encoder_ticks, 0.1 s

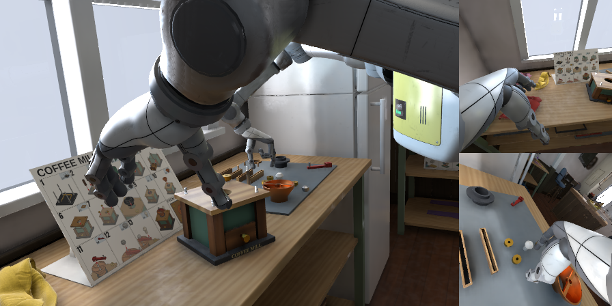R joints 74 86 -112 81 -72 87 -6, 403 -575 94, 0 1 -100, -99 -12 0, 33, tips 13 17 134, 16 85 136, 7 47 80, -11 43 71. L joints 23 80 0 105 110 -67 12, 582 418 343, -9 -50 -86, -94 33 -10, 104, tips 9 10 133, 25 -112 135, 6 -113 135, -11 -113 131. Torso joints 751. Base. Camera 514 845 473, 0 -97 -23, -100 2 -8
2892,3031,773,2973,1225,3042,1982,33,13,17,134,16,85,136,7,47,80,-11,43,71,2305,2955,2049,3240,3303,1284,2188,104,9,10,133,25,-112,135,6,-113,135,-11,-113,131,751,0,0,2048

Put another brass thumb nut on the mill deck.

2871,3059,760,2988,1107,2989,1843,33,13,17,134,16,84,136,7,47,81,-11,43,71,2305,2955,2049,3240,3303,1284,2188,104,9,10,133,25,-112,135,7,-113,135,-11,-113,131,751,0,0,2048
